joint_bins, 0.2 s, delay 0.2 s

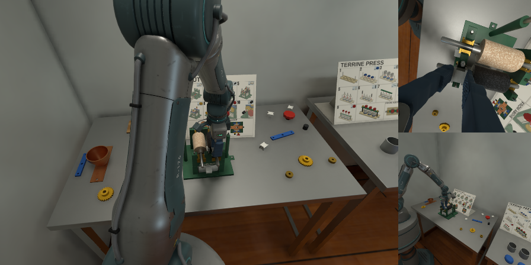R joints 24 23 118 0 38 66, 459 -189 141, 2 0 -100, 100 0 2, 24. Torso joints 192. Base. Camera -79 -86 713, 74 -6 -67, -10 -100 -2

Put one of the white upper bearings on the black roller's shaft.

127 131 127 126 128 130 0 128 128 128 128
